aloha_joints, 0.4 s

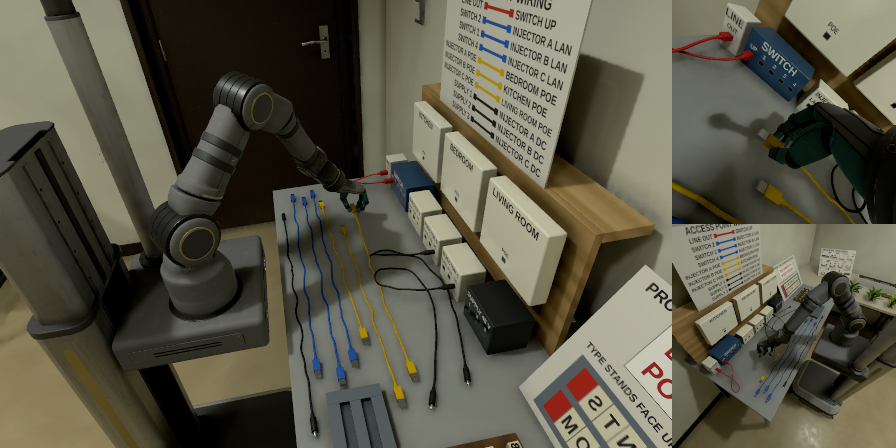R joints -32 35 17 109 -86 29 123, 434 319 802, 0 14 -99, 100 -2 0, 9, tips 13 29 104, 20 50 105, 5 51 105. Torso joints 497. Base. Camera 259 -663 1455, 10 81 -58, 98 -17 -7
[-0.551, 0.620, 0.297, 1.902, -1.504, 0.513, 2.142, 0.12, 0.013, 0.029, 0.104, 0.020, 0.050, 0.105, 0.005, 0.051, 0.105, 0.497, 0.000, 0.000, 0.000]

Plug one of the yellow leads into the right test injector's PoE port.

[-0.636, 0.739, 0.388, 1.605, -1.265, 0.717, 1.929, 0.00, 0.015, 0.045, 0.098, 0.019, 0.042, 0.102, 0.004, 0.043, 0.101, 0.497, 0.000, 0.000, 0.000]
